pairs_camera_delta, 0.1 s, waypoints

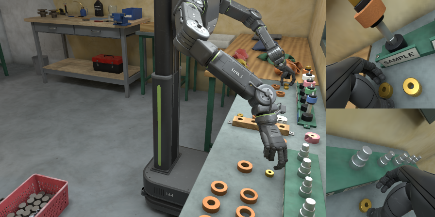R 339 163 831, 0 90 43, 21 42 -88, 39, tips 13 14 105, 20 65 105, 5 65 105, -8 34 56, -17 33 50. L 717 -143 1564, 1 90 43, -99 5 -10, 38, tips 13 -14 104, 20 -65 106, 6 -65 106, -9 -33 56, -18 -33 50. Base. Camera 563, 0 -90 -43

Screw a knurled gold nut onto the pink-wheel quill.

R: position x=+0 y=+0 z=+0 rotation rx=+0.3 ry=+0.0 rz=-0.1 grip=-1 thumb thumb_x=+0 thumb_y=+0 thumb_z=+0 index index_x=+0 index_y=-1 index_z=+0 middle middle_x=+0 middle_y=+0 middle_z=+0 ring ring_x=+1 ring_y=+0 ring_z=+0 little little_x=+0 little_y=+0 little_z=+0 | L: position x=+0 y=-1 z=-1 rotation rx=+0.0 ry=+0.3 rz=+0.2 grip=-20 thumb thumb_x=+0 thumb_y=-9 thumb_z=+0 index index_x=+0 index_y=+7 index_z=+0 middle middle_x=+0 middle_y=+7 middle_z=+0 ring ring_x=+0 ring_y=+0 ring_z=+0 little little_x=+0 little_y=+0 little_z=+0 | base forward=+0 left=+0 turn_left=+0.0
